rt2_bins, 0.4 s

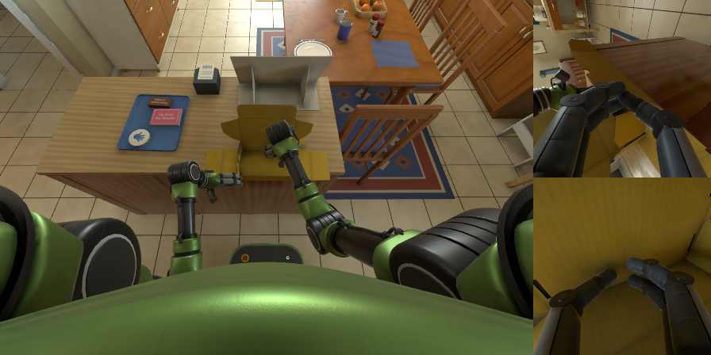R 554 -27 845, 23 37 -90, -2 93 38, 12, tips 0 -15 145, 12 14 147, -12 14 147. L 407 112 885, 22 -81 -55, 2 56 -83, 0, tips 0 4 144, 12 -5 146, -12 -4 146. Base. Head 0 66. Camera 87 1 1636, 41 0 -91, 0 -100 0

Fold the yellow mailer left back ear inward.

0 128 128 128 128 128 128 168 128 128 128 128 128 128 128 128 128 130 128 127 128 128 128 255 128 128 128 128 128 128 128 128 128 128 128 128 128 128
